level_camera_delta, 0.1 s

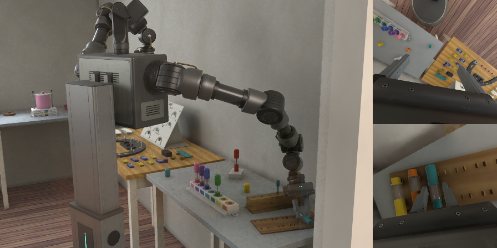R 440 708 1551, 11 87 -48, -98 0 -22, 33. L -184 233 2049, 0 100 0, -73 0 68, 110. Base. Camera 734, 0 21 98, 100 2 0

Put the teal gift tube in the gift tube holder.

R500500500500500500487 L500500500 B500500500
